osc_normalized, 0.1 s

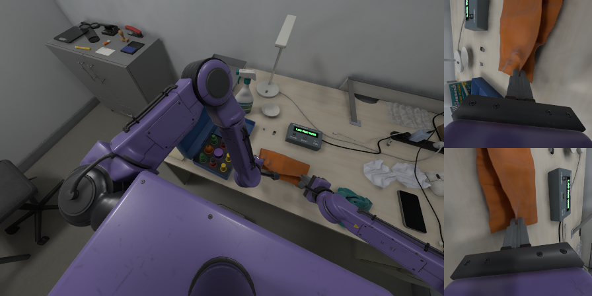R 445 -234 36, 65 24 -72, 74 3 68, 2. L 430 -23 37, 67 -17 -72, -73 -3 -68, 2. Base. Head 25 62. Camera 108 26 697, 43 20 -88, 42 -91 0

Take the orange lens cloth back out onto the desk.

[-0.009, 0.000, -0.009, 0.002, -0.012, 0.001, 0.88, -0.011, -0.001, -0.011, 0.003, -0.017, -0.001, 0.99, 0.000, 0.000, 0.000, 0.000, 0.000]
